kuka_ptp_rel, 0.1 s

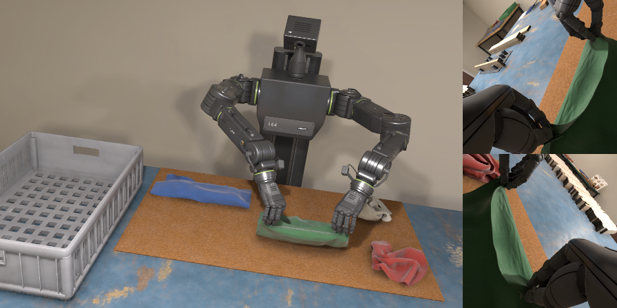R joints 100 14 -114 57 107 -40 5, 687 -29 82, 0 0 -100, 81 59 0, 0, tips 13 31 105, 18 42 105, 3 41 107, -11 39 103, -23 40 91. L joints 95 29 -100 58 104 -49 -11, 698 158 97, 0 0 -100, -81 59 0, 0, tips 16 -39 103, 19 -50 105, 5 -40 106, -10 -38 102, -23 -40 92. Torso joints 620. Base. Camera 1856 -92 807, -91 -6 -41, -11 99 10

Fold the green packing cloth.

R: PTP_REL {A1 0.74, A2 0.96, A3 -0.69, A4 2.82, A5 -0.91, A6 0.73, A7 1.49}
R: GRIP(0.3)
L: PTP_REL {A1 1.14, A2 1.71, A3 -1.69, A4 3.69, A5 -0.11, A6 1.11, A7 1.25}
